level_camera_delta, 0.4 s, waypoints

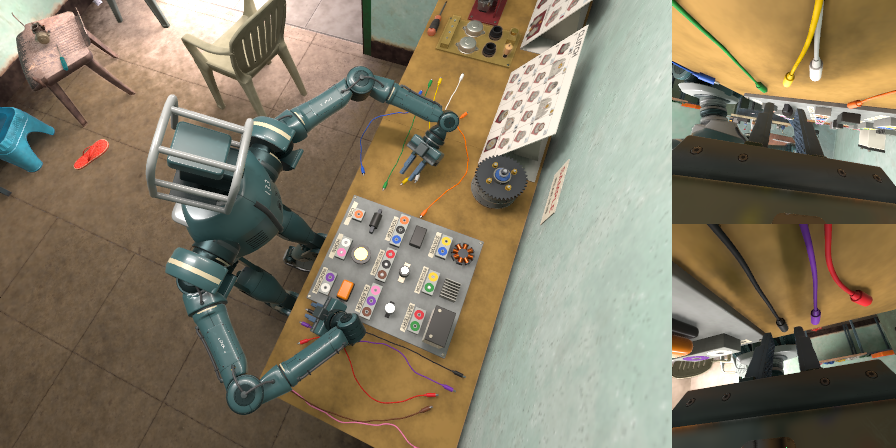R -181 1201 184, -61 72 32, -47 -1 -88, 27. L 133 1177 629, -59 57 -57, 68 -1 -73, 27. Base. Camera 1231, -8 93 36, 100 9 0

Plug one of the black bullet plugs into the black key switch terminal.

R501516500503506506500 L500500500 B500500500
